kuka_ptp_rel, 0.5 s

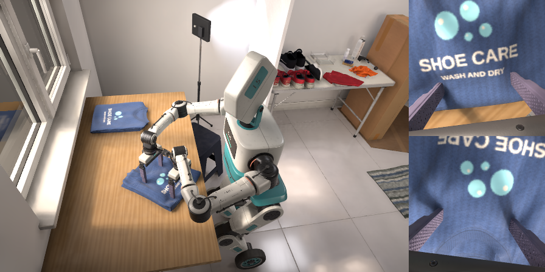R joints 78 20 -77 79 77 -96 -82, 522 -85 782, 0 0 -100, 66 75 0, 126. L joints 82 21 -87 107 83 -91 44, 386 32 782, 0 -1 -100, -66 -75 1, 126. Torso joints 247. Base. Camera 475 895 1951, -16 -71 -68, -98 18 5

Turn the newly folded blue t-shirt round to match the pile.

R: PTP_REL {A1 0.27, A2 1.82, A3 -1.08, A4 2.73, A5 0.72, A6 0.44, A7 5.18}
R: GRIP(125.6)
L: PTP_REL {A1 0.15, A2 0.13, A3 -0.19, A4 -0.15, A5 -0.16, A6 0.01, A7 -4.32}
L: GRIP(126.1)
